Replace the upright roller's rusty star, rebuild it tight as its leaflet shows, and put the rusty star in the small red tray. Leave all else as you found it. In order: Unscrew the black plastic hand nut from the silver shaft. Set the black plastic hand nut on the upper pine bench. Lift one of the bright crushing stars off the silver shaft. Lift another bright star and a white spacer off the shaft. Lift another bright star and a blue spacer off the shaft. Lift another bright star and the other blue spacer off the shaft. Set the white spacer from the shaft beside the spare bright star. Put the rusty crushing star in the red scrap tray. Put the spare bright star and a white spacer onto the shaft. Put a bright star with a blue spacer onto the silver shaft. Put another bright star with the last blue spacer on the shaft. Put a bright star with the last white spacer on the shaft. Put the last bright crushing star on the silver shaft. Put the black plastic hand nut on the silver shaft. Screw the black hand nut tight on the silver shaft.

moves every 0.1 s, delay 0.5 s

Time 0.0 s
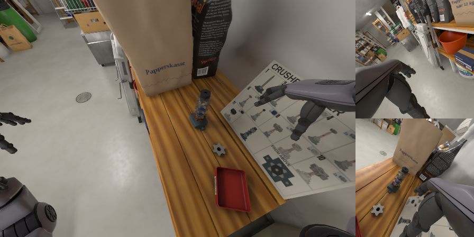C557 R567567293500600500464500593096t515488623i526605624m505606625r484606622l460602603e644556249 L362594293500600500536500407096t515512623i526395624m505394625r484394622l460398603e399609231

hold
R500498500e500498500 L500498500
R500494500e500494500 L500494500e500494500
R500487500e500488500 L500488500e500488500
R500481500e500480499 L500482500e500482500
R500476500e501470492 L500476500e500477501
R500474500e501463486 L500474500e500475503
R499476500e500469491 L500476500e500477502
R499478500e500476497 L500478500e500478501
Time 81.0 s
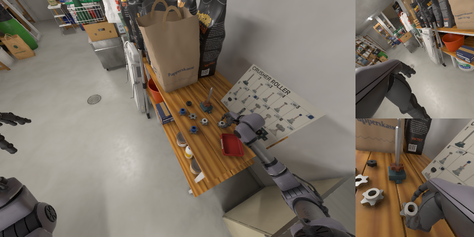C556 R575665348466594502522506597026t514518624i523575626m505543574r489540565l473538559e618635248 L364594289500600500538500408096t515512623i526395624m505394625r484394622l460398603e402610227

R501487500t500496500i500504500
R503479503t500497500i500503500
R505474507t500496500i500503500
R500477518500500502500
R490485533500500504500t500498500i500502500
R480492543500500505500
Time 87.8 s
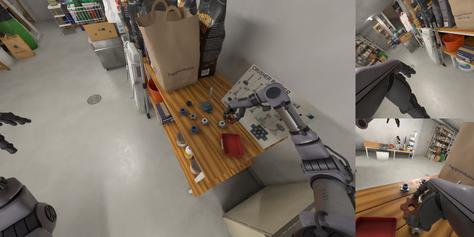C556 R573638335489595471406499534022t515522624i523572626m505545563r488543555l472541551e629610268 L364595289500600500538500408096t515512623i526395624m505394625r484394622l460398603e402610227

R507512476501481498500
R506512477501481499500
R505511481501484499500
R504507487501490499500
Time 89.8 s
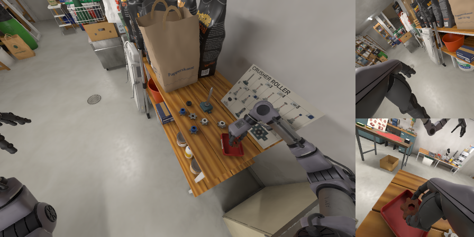C556 R581661313510597478404504472022t515522624i523572626m505545563r488543555l472541551e629618259 L364595289500600500538500408096t515512623i526395624m505394625r484394622l460398603e402610227

Rt501500500i500501500
Rt501499500
Rt501497500i500502500
Rt500496499i500504499m500499503r500499503l500499502
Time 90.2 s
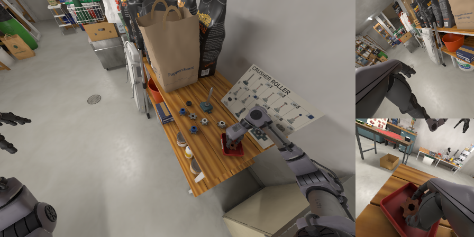C556 R581667313511597478404504472023t515520624i523573626m505545563r488543555l472541551e626621259 L364594289500600500538500408096t515512623i526395624m505394625r484394622l460398603e402610227

Ri500503499m500499506r500497506l501498505
Rt500499500i500500499m500500507r500498507l501498506
Ri500499500m500500506r500498506l500498505
Rt500501500m500500505r500500505l500499503
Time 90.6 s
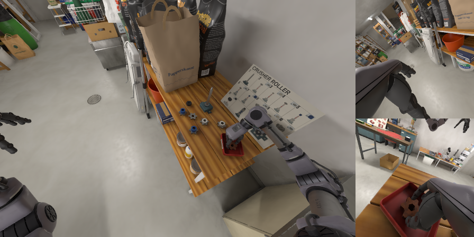C556 R581667313511597478404504472026t515519625i523575626m505545563r488543555l472541551e627621259 L364595289500600500538500408096t515512623i526395624m505394625r484394622l460398603e402610227

Rt500501500m500500504r500500503l500500502
Ri500499500
Rl500500501
R500499500t500498500i500502500
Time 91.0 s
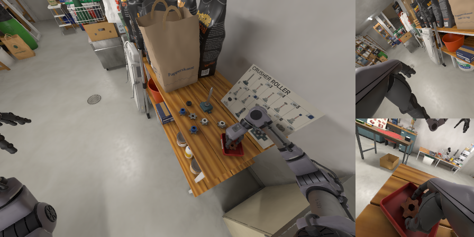C556 R581667313511597478404504472030t515515624i523577625m505544569r489541562l473538556e627621259 L364595289500600500538500408096t515512623i526395624m505394625r484394622l460398603e402610227

R500491500
R500483501
R500479505499504500500t500497500i500503500
R500481509498509501500
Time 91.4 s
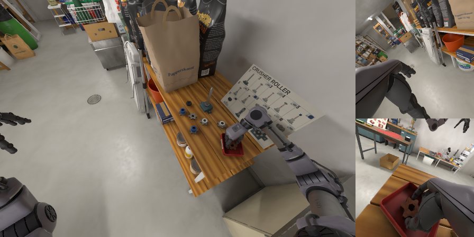C556 R581667313511597478404504472028t515517624i523576625m505544574r489540566l473538559e627621259 L364594289500600500538500408096t515512623i526395624m505394625r484394622l460398603e402610227

R501488514498514501500
R501497516497518501500
R500501517497519501500
R500500517497519501500
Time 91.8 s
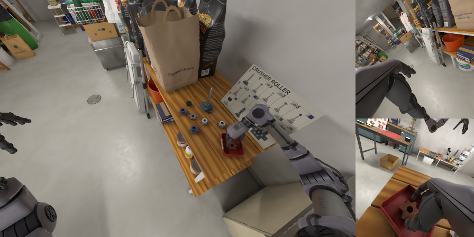C556 R581661314510597477404504474032t515514624i523579626m505544574r489540566l473538559e629617260 L364595289500600500538500408096t515512623i526395624m505394625r484394622l460398603e402610227

R501500517497519501500
R501501517498519501500
R501501517498519501500
R501500516497518501500
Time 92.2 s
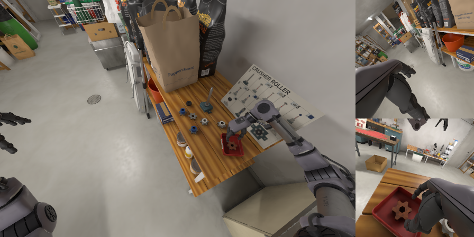C556 R581658320503596472400502498034t515513624i524580625m505544574r489540566l473538559e630614261 L364595289500600500538500408096t515512623i526395624m505394625r484394622l460398603e402610227

R501500517497518501500
R501501517498519501500
R501501516498519501500
R501501515498519501500
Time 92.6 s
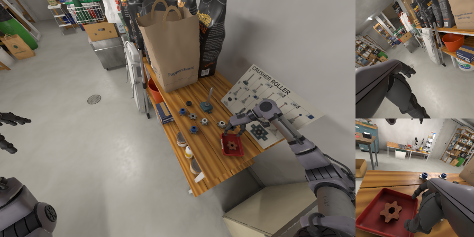C556 R581658327493594468403501526035t515513624i524580625m505544574r489540566l473538559e631613262 L364595289500600500538500408096t515512623i526395624m505394625r484394622l460398603e402610227

R500501516497518501500
R501501516497519501500
R501500516498519501500
R501500515498518501500
